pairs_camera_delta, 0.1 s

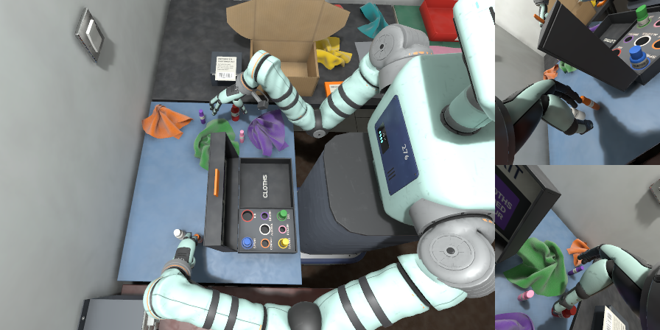R -57 -169 848, -2 39 92, -100 0 -2, 81, tips 13 -10 103, 18 89 104, 3 90 105. L -148 238 727, -2 39 92, 1 92 -39, 36, tips 13 -15 104, 17 -63 105, 3 -63 105. Base. Camera 870, 2 -39 -92

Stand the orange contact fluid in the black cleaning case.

R: position x=+0 y=+0 z=+0 rotation rx=+0.0 ry=+0.1 rz=+0.0 | L: position x=+0 y=-26 z=+13 rotation rx=+0.1 ry=-0.2 rz=+0.0 grip=+1 thumb thumb_x=+0 thumb_y=+0 thumb_z=+0 index index_x=+0 index_y=+0 index_z=+0 middle middle_x=+0 middle_y=+0 middle_z=+0
